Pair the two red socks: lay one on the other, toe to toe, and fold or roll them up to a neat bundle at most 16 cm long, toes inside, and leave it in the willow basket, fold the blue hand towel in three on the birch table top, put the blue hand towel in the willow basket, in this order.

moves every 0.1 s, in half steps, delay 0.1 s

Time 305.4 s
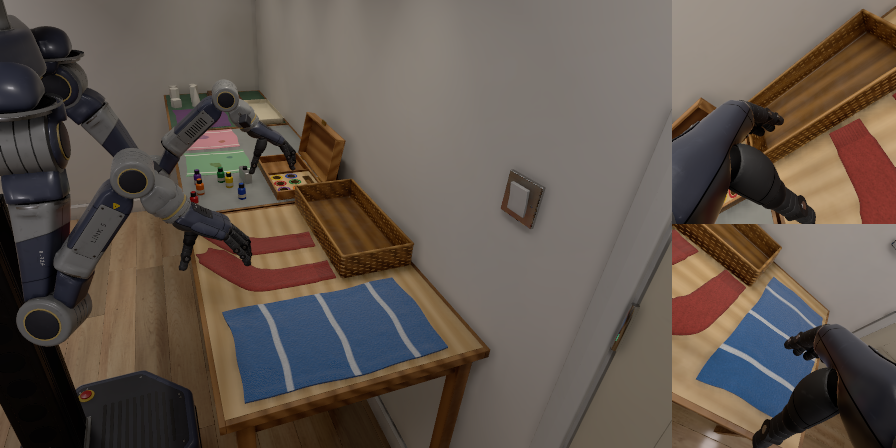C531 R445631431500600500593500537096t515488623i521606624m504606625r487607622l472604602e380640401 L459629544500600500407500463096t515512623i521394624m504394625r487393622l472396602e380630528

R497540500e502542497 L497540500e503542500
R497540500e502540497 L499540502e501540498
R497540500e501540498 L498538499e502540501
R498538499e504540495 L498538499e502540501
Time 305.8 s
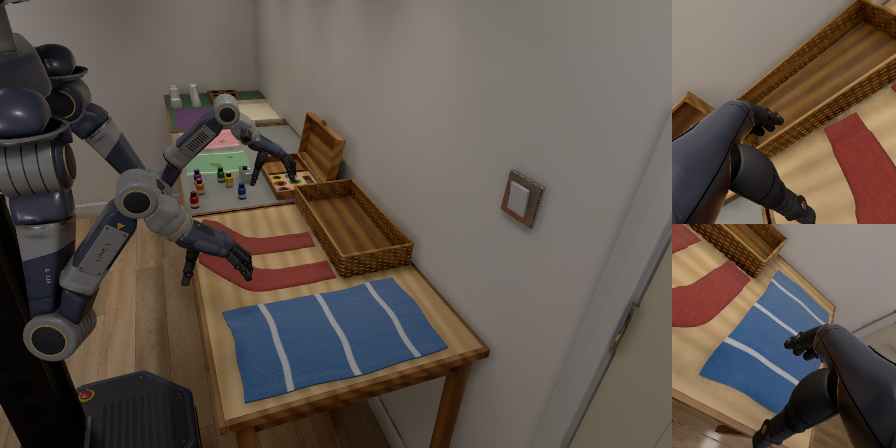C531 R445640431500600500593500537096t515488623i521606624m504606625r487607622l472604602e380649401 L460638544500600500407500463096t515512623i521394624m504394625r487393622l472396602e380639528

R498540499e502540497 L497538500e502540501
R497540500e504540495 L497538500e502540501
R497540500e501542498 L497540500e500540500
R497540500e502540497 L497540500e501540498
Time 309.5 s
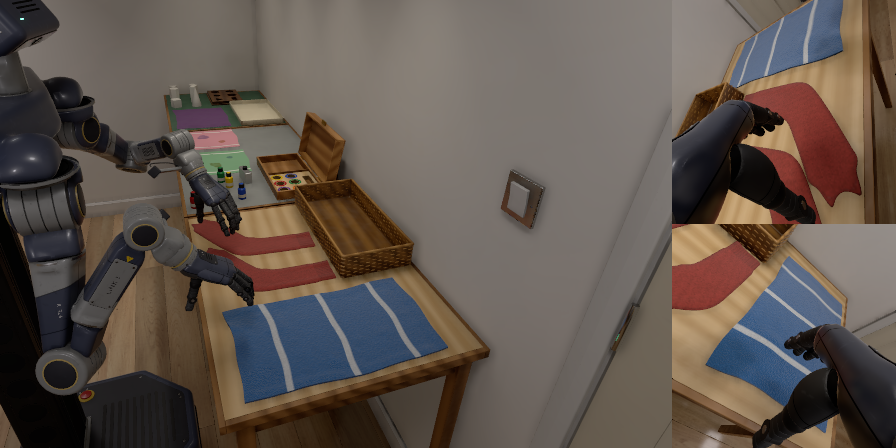C531 R445655431500600500593500537096t515488623i521606624m504606625r487607622l472604602e383666397 L421659512505600500420505559096t515512623i521394624m504394625r487393622l472396602e345637577

L486504495e493498502
L497500498499500502500e500498500
hold
hold
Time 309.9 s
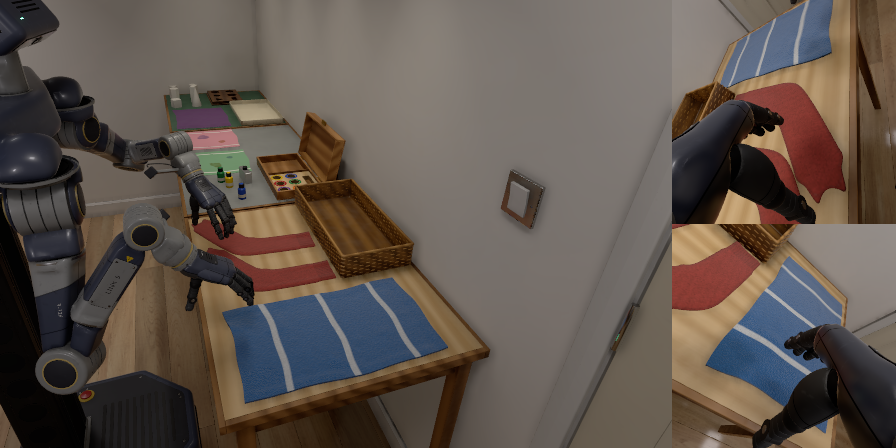C531 R445655431500600500593500537096t515488623i521606624m504606625r487607622l472604602e383666397 L419660511503600498420503560096t515512623i521394624m504394625r487393622l472396602e343636577

hold
hold
hold
L496498499
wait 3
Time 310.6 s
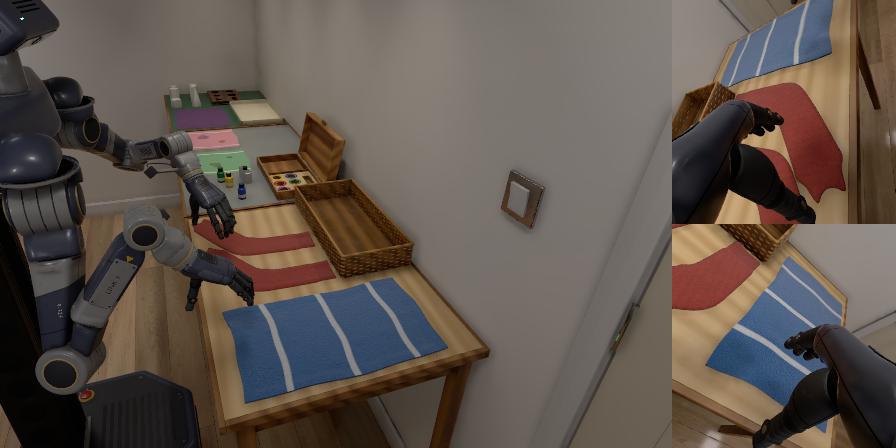C531 R445655431500600500593500537096t515488623i521606624m504606625r487607622l472604602e383666397 L419660511503600498420503560096t515512623i521394624m504394625r487393622l472396602e343636577

R504500508500494500500t500505501i500496501m500495500r500495500l500497502 Lt500495501i500504501m500505500r500505500l500503502
R508500519500488500500t500512501i500488501m500488500r500488500l500491505 Lt500489501i500512501m500512500r500512500l500509505
R518498533500480500500i500488501m500488500r500488500 L500502497t500489501i500512501m500512500r500512500
R524496545500472500500t500513500i500488500m500488500r500488500l501491504 Lt500487500i500512500m500512500r500512500l501509504
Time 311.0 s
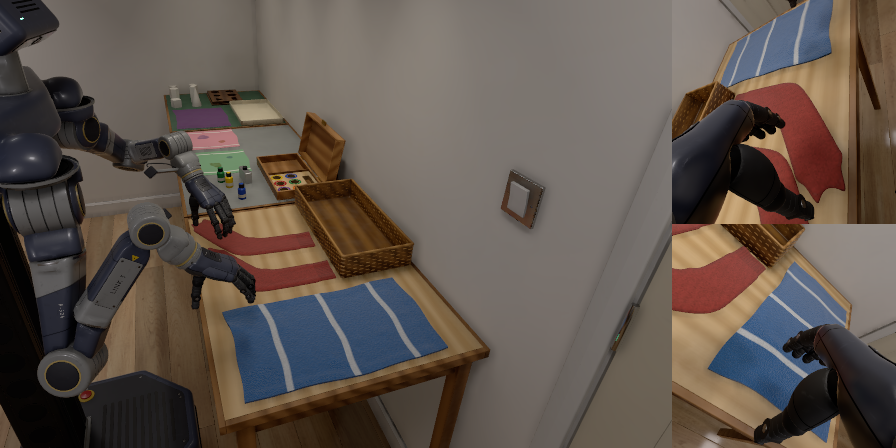C531 R446655434500600500590500543087t515496624i521597626m504598625r488599622l472599605e385665395 L419660511503600498420503560087t515505624i521403626m504402625r488401622l472401605e343636577

R531496553500466500500t500512500i500489500m500488500r500488500l501491503 L500502500t500488500i500511500m500512500r500512500l501510503
R531498555501464498500t500513500i500489500m500488500r500488500l501491502 L499502502t500488500i500511500m500512500r500512500l501509502
R530496557501464498500t500514500i500489500m500488500r500488500l500488501 L497504500t500487500i500511500m500512500r500512500l500512501
R530496557501464498500t500512500i500489500m500488500r500488500l500487500 Lt500488500i500511500m500512500r500512500l500513500
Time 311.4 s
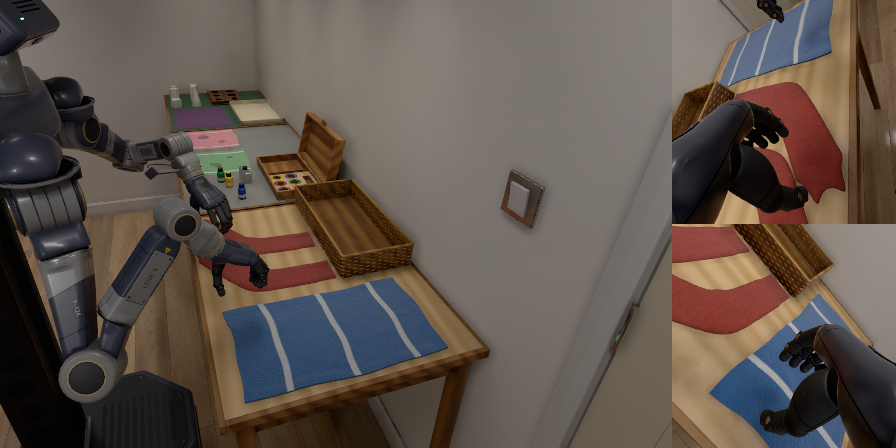C531 R453655446500600499577501564058t515510624i521583626m504584625r488584622l473587609e399660388 L419661511503600498420503560059t515490624i521417626m504416625r488416622l473413609e343637577

R533496557503464500500t500510500i500488500m500488500r500489500l500488500 L498502499t500490500i500512500m500512500r500512500l500512500
R533496557502464501500t500502500i500497500m500499500r500494500l500494500 L498502499t500492500i500506500m500505500r500505500l500505500
R531496558500464500500t501515497i500492498m500496499r500496500l500496500 L498504499t500498500i500504500m500504500r500504500l500503500
R531498558501464498500t500503500i500498500m500498500 Lt500497500
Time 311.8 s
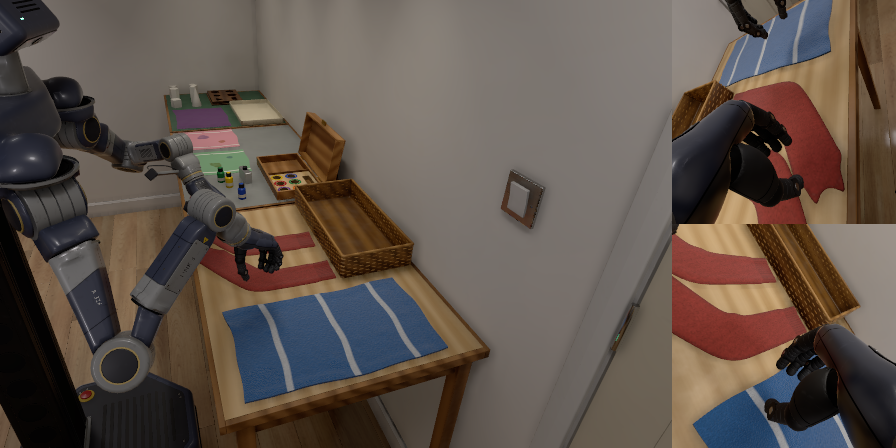C531 R460654459499600499556501583038t515520624i521573626m504574625r488572622l473574609e414653387 L419661511503600498420503560035t515478624i521428626m504428625r488427622l473425609e343637577

R530498557501464498500t501511498i500491499m500494499e556466515 L498502499t500496499i500505499m500503499
R531496555501464498500t499495501i500501501m500498500e557464517 L498502499t500498500i500501500m500501500l500501500
R531496555501464498500 L498504499
R531496555503466500500
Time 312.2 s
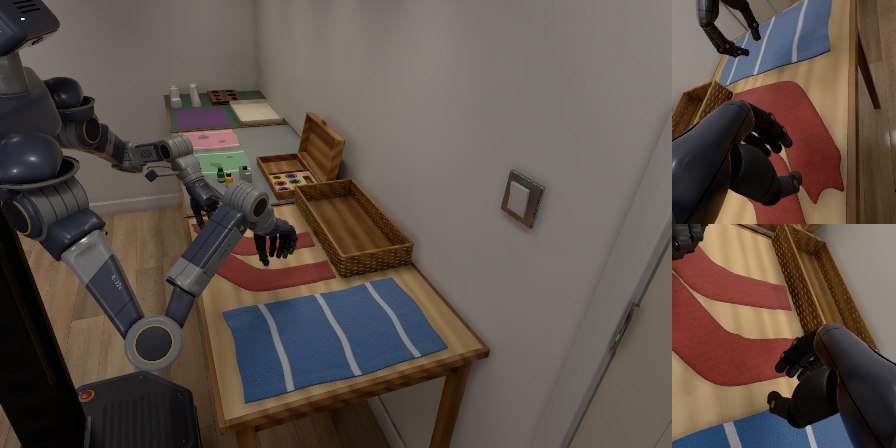C531 R468654471500600499531501595026t515527623i521568625m504570625r488571622l473573609e427646391 L419662511503600498420503560030t515476624i521431625m504430625r488429622l473427609e342638577

R530496557503466500500 L497502500t500501500
R531496555500464500500 L497502500
R533496557500464500500 L498502499
R533498557501466498500 L498504499
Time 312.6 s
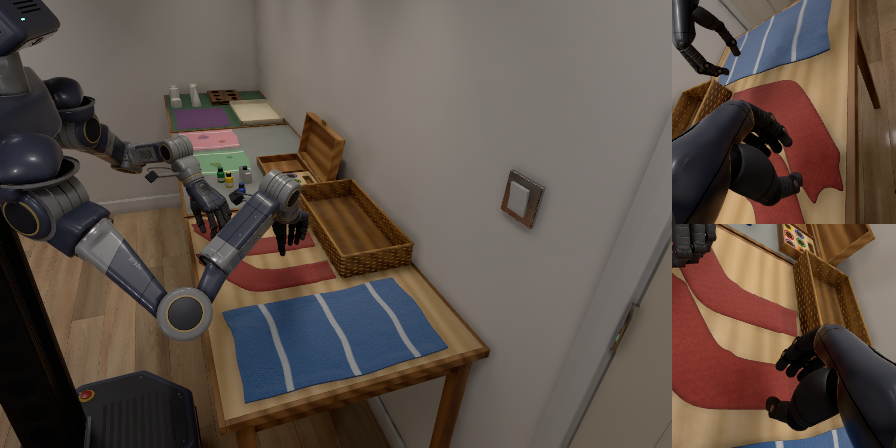C531 R475653484499600499505501600032t515523624i521570626m504570625r488571622l473573609e438638399 L419663511503600498420503560032t515477624i521430626m504430625r488429622l473427609e342638576

R533510549501470498500 L498504499
R533524542501476498500 L498504499
R533540529501486498500 L498504499
R531550518501494498500 L498504499
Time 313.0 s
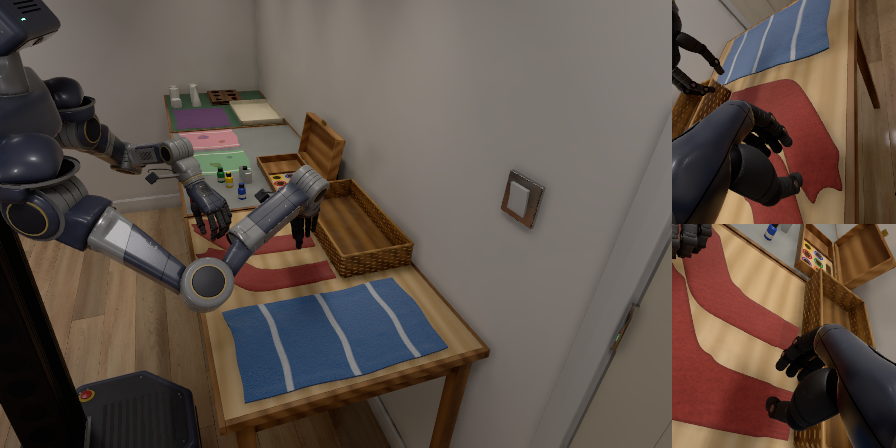C531 R482657495500600500484500599032t515523624i521570626m504570625r488571622l473573609e445631411 L419664511503600498420503560032t515477624i521430626m504430625r488429622l473427609e341638576

R526542509 L498504499
R516530505500500500500
R508514503
hold
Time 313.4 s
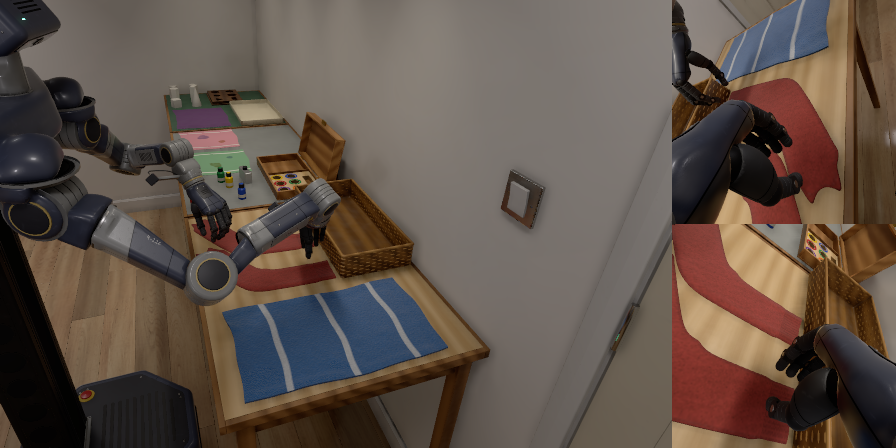C531 R487665497499600500482500598032t515523624i521570626m504570625r488571622l473573609e445631416 L419665511503600498420503560032t515477624i521430626m504430625r488429622l473427609e341639576

R498498499
L498500499
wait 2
R497498498
hold
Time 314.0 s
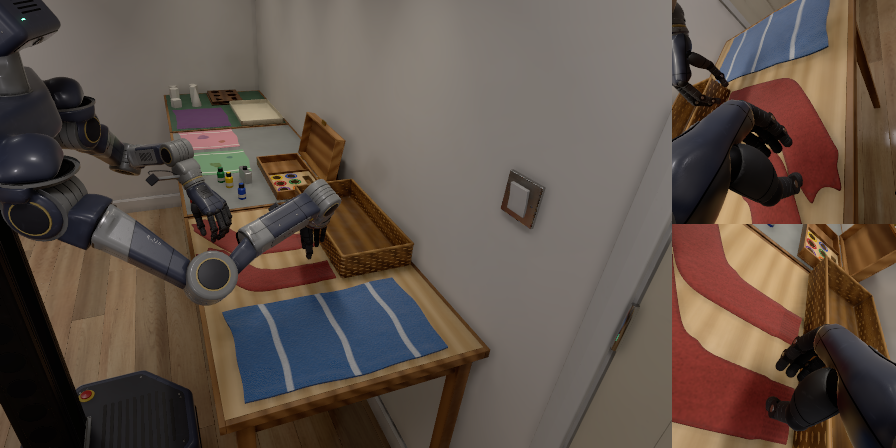C531 R488665497500600500483500598032t515523624i521570626m504570625r488571622l473573609e445631417 L419665511503600498420503560032t515477624i521430626m504430625r488429622l473427609e341639576

hold
hold
R498510499e501498498 L498512499
R498526499 L498526499
R498544499 L497544498
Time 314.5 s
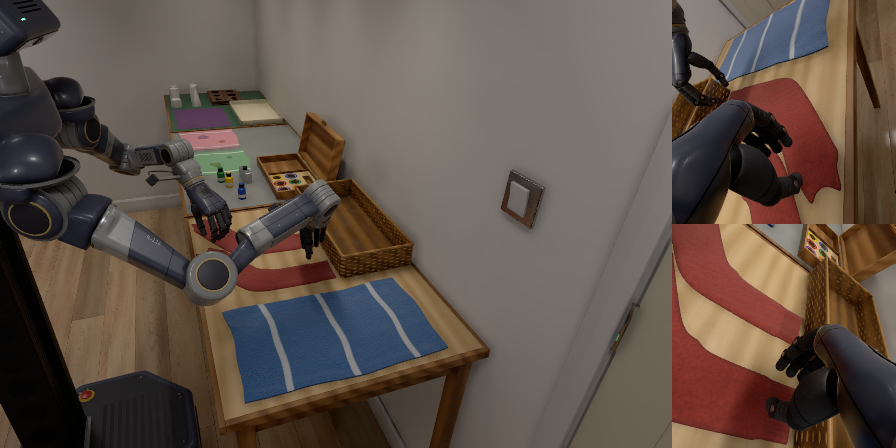C531 R487666497500600500483500598032t515523624i521570626m504570625r488571622l473573609e445631416 L419666511503600498420503560032t515477624i521430626m504430625r488429622l473427609e340639575

R498556499500498500500 L498556496
R500552500 L500552497
R498542499 L498542499
R498524499 L498526499
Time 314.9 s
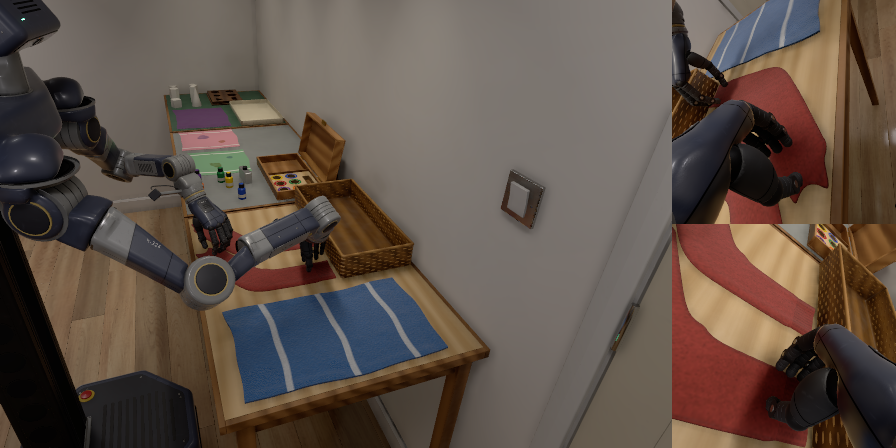C531 R488677497499600500482500598032t515523624i521570626m504570625r488571622l473573609e443634417 L419676511503600498420503560032t515477624i521430626m504430625r488429622l473427609e336643572

R498512499 L498512499
R498510499
Rt501500501 L500508500
hold
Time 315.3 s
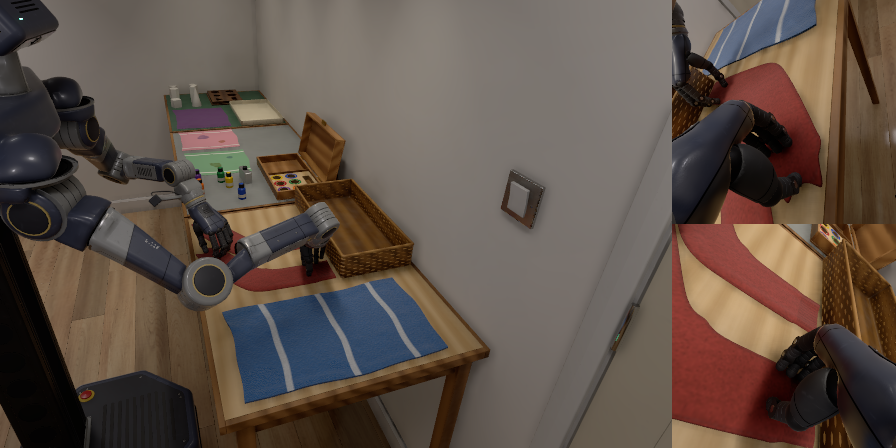C531 R488679497500600500482500598032t514523624i521570625m504570625r488571622l473573609e442635418 L419679510503600498420504560032t514477624i521430626m504430625r488429622l473427609e335644571

Rm500501501
Rt501501500 Lt501500501
Rt501503500i500498500m500498500r500497500l500497500 Lt501497501i500502500m500503500r500503500l500503500
R498510496t501507499i500496500m500499500r500494500l500494500 L501508498t501495499i500504499m500502499r500507500l500507500
R499508494t501514497i500493498m500497499 L502506497t501488497i500508498m500504499r500507500l500507500
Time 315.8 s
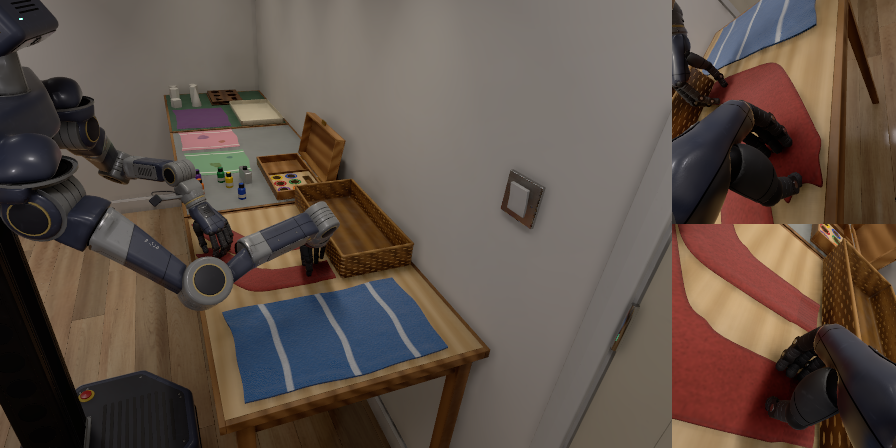C531 R488679497500600500482500598031t515523625i521570625m504570625r488570622l473572609e443635418 L419679510503600498420503560032t514477624i521430626m504430625r488430622l473428609e335644571

R499508492t502519495i500491498m500496499r500496500l500496500 L505506496t502481495i500510497m500505498r500506500l500506500
R499508492i500492498m500496499r500497500l500497500 L505504496t502485496i500508498m500504499
R499506492m500497500 L504502495t501491498
R498504489t500504499i500496499m500498500r500497500l500497500 L504502495i500504500m500502501r500502500l500502500
